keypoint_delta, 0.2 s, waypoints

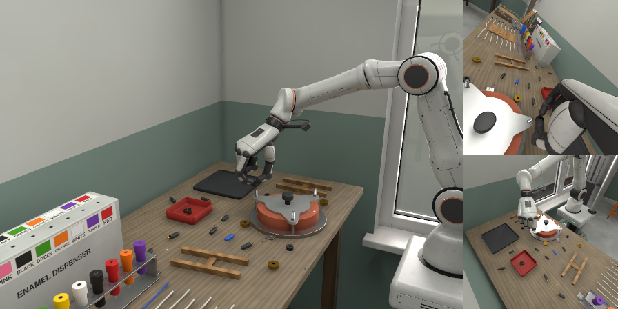R 64 553 1304, -5 100 -4, -89 -6 -46, 3, tips 24 49 155, 26 82 157, 9 64 89, -14 60 80, -31 59 72. Base. Camera 648, 0 33 95, 100 1 0

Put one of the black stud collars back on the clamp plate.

R505501493495500498503500502t501513494i502487493m500500500r500500500l501500500 B500500500
